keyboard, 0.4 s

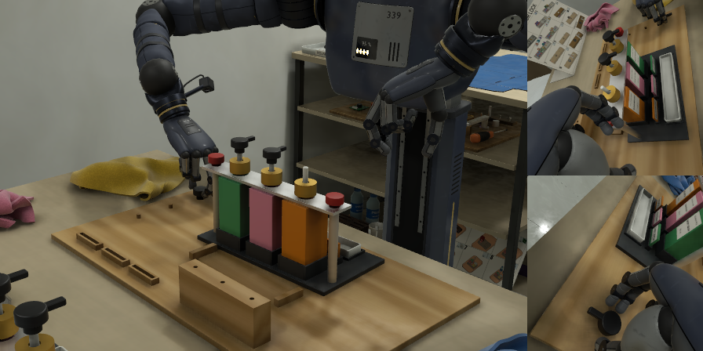R -119 536 1375, 0 100 0, 67 1 -75, 36, tips 15 21 124, 24 71 125, 6 71 125, -10 40 66, -21 39 59. L 201 343 1037, 0 100 0, 95 0 -31, 42, tips 15 -18 124, 24 -75 125, 6 -75 125, -10 -40 66, -21 -39 60. Base. Camera 1371, 0 35 94, 100 0 0

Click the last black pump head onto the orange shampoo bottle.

R> f2 x15 thumb 0 6 0 index 0 -6 0 middle 0 -6 0 L> x1
